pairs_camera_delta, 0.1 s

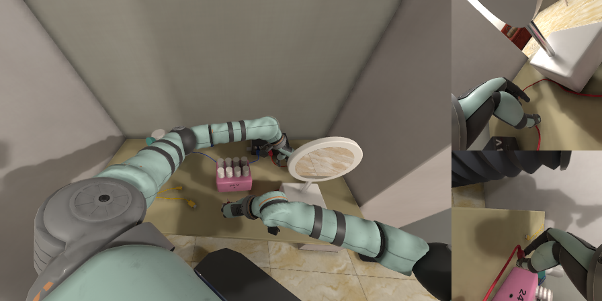R 14 195 539, -10 9 99, -97 22 -12, 0, tips 13 31 105, 13 49 107, 5 38 52. L 244 61 619, 7 66 75, -97 -14 22, 18, tips 13 -18 104, 13 -61 105, 6 -37 62. Base. Head 35 42. Camera 1385, -6 -68 -73

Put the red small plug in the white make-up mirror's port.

R: position x=-19 y=+5 z=-18 rotation rx=-0.2 ry=-1.5 rz=-1.6 grip=-1 thumb thumb_x=+2 thumb_y=+17 thumb_z=-7 index index_x=+4 index_y=-20 index_z=-8 middle middle_x=+0 middle_y=+0 middle_z=+0 | L: position x=+19 y=+25 z=-22 rotation rx=-0.6 ry=+2.4 rz=+2.6 grip=+1 thumb thumb_x=+0 thumb_y=+0 thumb_z=+0 index index_x=+0 index_y=+0 index_z=+0 middle middle_x=+0 middle_y=+0 middle_z=+0 | head pan=-0.1 tilt=+0.1
